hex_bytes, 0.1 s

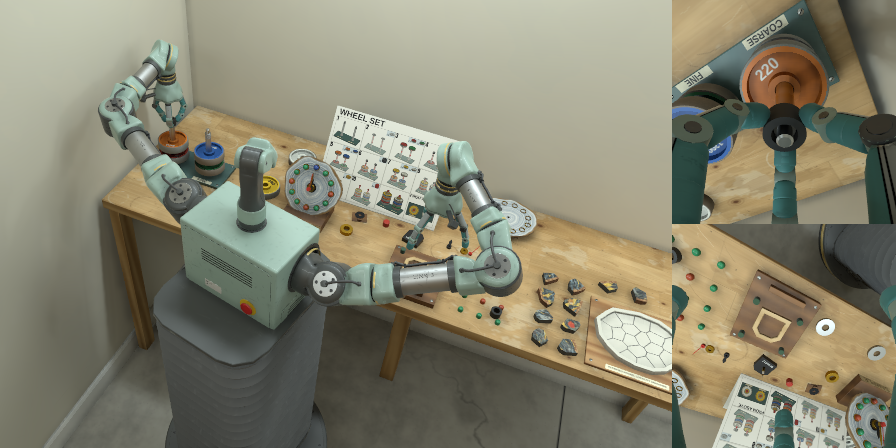R 356 1096 1110, 0 100 0, -92 0 39, 142, tips 0 -82 147, 71 41 147, -71 41 147. L -425 1233 1686, 0 100 0, -93 0 36, 26, tips 0 21 146, 18 -10 145, -19 -10 146. Base. Camera 1409, 7 70 71, 100 -10 0

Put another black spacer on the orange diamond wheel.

8008008008008008000008008008008008008008008008008097FE89E800800800EBC80080080080E8028058077EF800800800800
